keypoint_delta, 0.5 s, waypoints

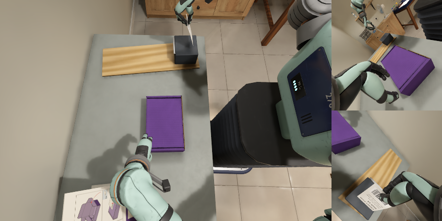R 89 518 568, 34 94 1, -94 34 -2, 0, tips 12 32 104, 17 40 105, 4 41 105. L -58 572 58, 0 100 0, -3 0 -100, 42, tips 13 -13 104, 18 -67 105, 3 -67 105. Base. Camera 1533, 0 94 33, 100 0 0

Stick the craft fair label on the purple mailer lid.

R503486500501500499501501499t502515494i500490496m500496498 L500500500500500495500500504t500500500i500500500m500499500
